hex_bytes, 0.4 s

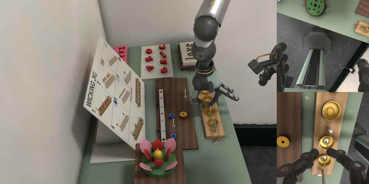R 165 729 788, 9 100 2, 98 -9 16, 13, tips 0 -16 145, 23 99 132, 0 14 147, -23 100 132. L 269 465 494, 0 100 0, -22 0 98, 126, tips 0 76 145, 23 -74 147, 0 -74 147, -23 -74 147. Base. Camera 800, -8 63 77, 99 12 0

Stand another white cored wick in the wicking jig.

77141D79B7CA7BF921E518008008008008127EF80080080080080F7F48067FE802800800800000800800800800800800800800800800800800800800800
